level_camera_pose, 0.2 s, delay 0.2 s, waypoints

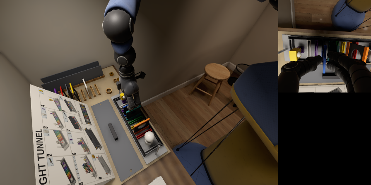R -40 535 362, 3 100 -8, 49 -8 -87, 11, tips 0 -18 177, 15 16 178, -15 16 177. Base. Camera 663, 1 78 62, 100 -1 0
R490634341503600492549492413011t500500500i500500500m500500500 B500500500

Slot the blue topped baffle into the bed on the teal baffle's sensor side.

R490631340503600492549492413022t500498500i500509502m500508502
